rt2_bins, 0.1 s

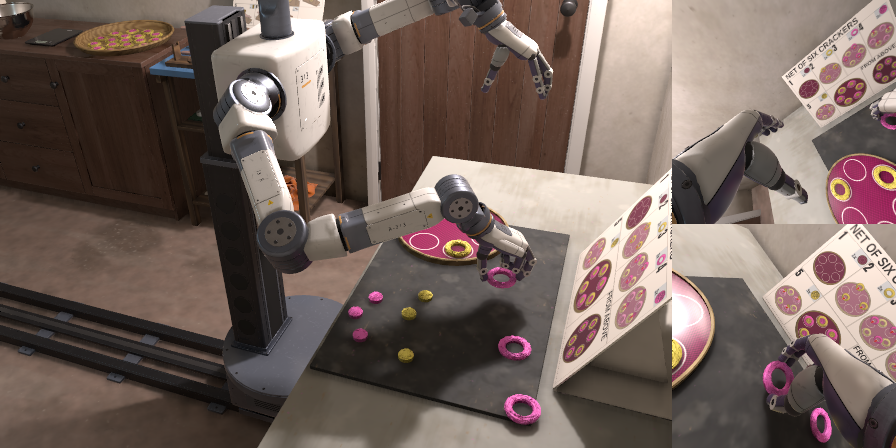R 643 -261 68, 1 0 -100, 89 45 1, 52, tips 15 12 125, 24 79 125, 6 79 125, -9 41 57, -21 41 52. L 599 -15 356, 0 0 -100, -100 0 0, 96, tips 15 12 123, 21 -106 124, 4 -106 125, -13 -107 122, -28 -104 102. Base. Camera 781 -1353 894, -35 76 -54, 92 38 -6

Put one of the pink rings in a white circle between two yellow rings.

0 118 143 129 128 129 129 156 128 128 128 128 128 128 128 128 128 127 129 127 128 128 128 128 128 128 128 128 128 0 128 128 128 128 128 128 128 128 128 128 128 128 128 128 128 128 128 128
